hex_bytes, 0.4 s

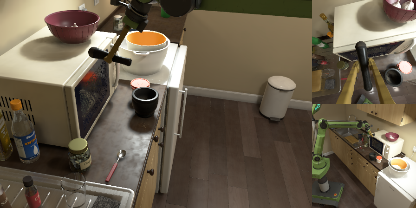R -131 414 884, -49 87 9, 17 -1 99, 26. Camera 1648, 3 56 83, 100 -5 0

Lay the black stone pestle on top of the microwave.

C0A73CA4B800800800FE4
